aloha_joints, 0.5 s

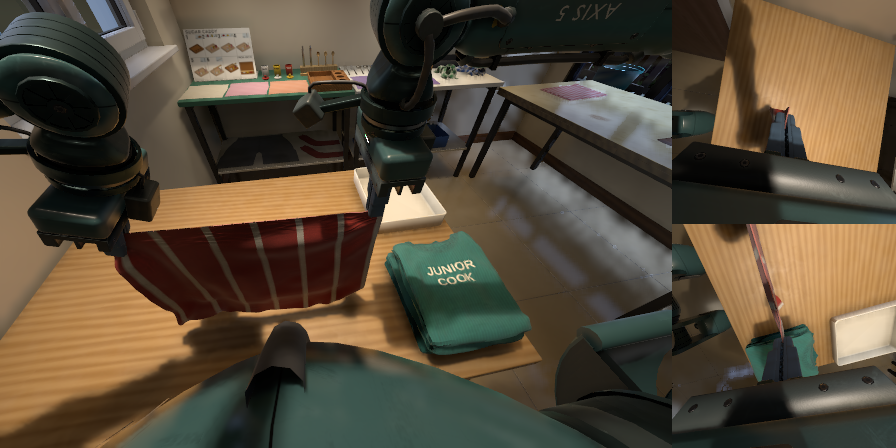R joints 122 38 -97 122 -67 87 -8, 349 -112 1089, 9 0 -100, 100 -1 9, 2. L joints 132 41 -113 127 107 -101 -15, 348 227 1078, 10 43 -90, 100 -4 9, 2. Torso joints 387. Base. Head -10 46. Camera 109 -14 1316, 68 -12 -72, -17 -99 0
[2.298, 0.717, -1.980, 2.210, 1.862, -1.764, -0.264, 0.02, 2.138, 0.670, -1.702, 2.124, -1.165, 1.524, -0.141, 0.02, 0.387, 0.000, 0.000, 0.000, -0.173, 0.804]

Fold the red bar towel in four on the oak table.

[2.237, 0.687, -2.009, 2.140, 1.781, -1.737, -0.295, 0.01, 2.093, 0.657, -1.728, 2.056, -1.227, 1.514, -0.198, 0.01, 0.387, 0.000, 0.000, 0.000, -0.174, 0.805]
